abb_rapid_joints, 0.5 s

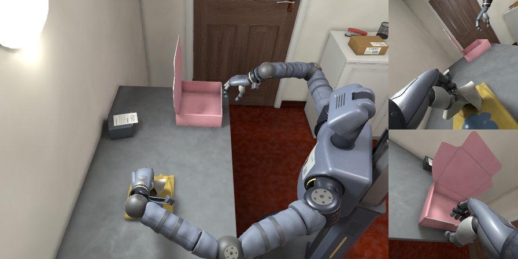R joints 91 71 -71 122 65 -77 52, 524 -287 965, 17 0 -99, 98 1 17, 39, tips 15 20 124, 21 74 125, 4 74 125, -13 75 122, -28 76 109. L joints 75 47 -52 56 123 -75 -64, 663 294 935, 19 -42 -89, -36 81 -46, 0, tips 16 -42 123, 22 -56 126, 4 -53 125, -13 -49 122, -28 -50 110. Torso joints 534. Base. Camera 255 853 1879, 27 -66 -70, -92 -39 1
T_ROB_R: MoveAbsJ [91.5,70.6,-70.6,122.4,65.1,-77.4,51.7], vmax, fine, tool0;
T_ROB_R: g_MoveTo 39.3;
T_ROB_R: Set_thumb [14.6,19.6,124.3];
T_ROB_R: Set_index [21.2,73.9,125.1];
T_ROB_R: Set_middle [3.7,74.0,125.3];
T_ROB_R: Set_ring [-12.6,74.9,121.5];
T_ROB_R: Set_little [-28.0,76.3,109.4];
T_ROB_L: MoveAbsJ [74.9,47.3,-51.8,55.9,122.8,-74.9,-63.9], vmax, fine, tool0;
T_ROB_L: g_MoveTo 0.0;
T_ROB_L: Set_thumb [16.5,-41.9,122.8];
T_ROB_L: Set_index [21.7,-55.5,125.7];
T_ROB_L: Set_middle [3.8,-53.0,124.7];
T_ROB_L: Set_ring [-12.8,-48.9,121.8];
T_ROB_L: Set_little [-27.9,-50.3,109.5];
Set_torso [533.7];
Set_base [0.0,0.0,0.0];

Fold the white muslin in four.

T_ROB_R: g_MoveTo 39.2;
T_ROB_R: Set_thumb [14.7,19.6,124.4];
T_ROB_R: Set_index [21.1,73.0,125.1];
T_ROB_R: Set_middle [3.7,73.2,125.3];
T_ROB_R: Set_ring [-12.6,74.7,121.5];
T_ROB_R: Set_little [-28.0,76.5,109.4];
T_ROB_L: MoveAbsJ [73.3,49.1,-52.2,54.4,125.3,-75.6,-67.8], vmax, fine, tool0;
T_ROB_L: Set_thumb [17.0,-55.8,117.4];
T_ROB_L: Set_index [20.3,-43.5,120.9];
T_ROB_L: Set_middle [4.2,-49.5,122.8];
T_ROB_L: Set_ring [-12.8,-49.8,121.8];
T_ROB_L: Set_little [-27.8,-51.1,109.5];
